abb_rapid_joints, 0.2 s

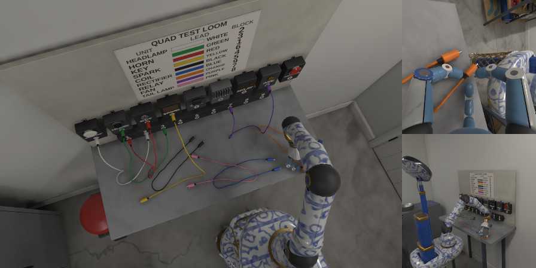R joints 17 34 0 102 -24 79 -146, 353 -196 17, -61 -22 -76, -65 68 33, 27, tips 0 -21 132, 19 11 133, -19 11 133. Torso joints 477. Base. Camera 256 315 1225, 30 -10 -95, -31 -95 0
MoveAbsJ [17.5,33.7,-0.1,102.4,-23.5,78.9,-145.7], vmax, fine, tool0;
g_MoveTo 26.9;
Set_thumb [0.0,-21.1,132.3];
Set_index [18.8,10.7,132.9];
Set_middle [-18.7,11.0,133.0];
Set_torso [476.7];
Set_base [0.0,0.0,0.0];

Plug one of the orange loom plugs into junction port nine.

MoveAbsJ [17.5,34.7,-0.1,102.6,-23.6,77.8,-145.3], vmax, fine, tool0;
g_MoveTo 26.8;
Set_index [19.1,11.5,132.9];
Set_middle [-18.6,11.0,133.0];
Set_base [0.0,-0.1,0.0];
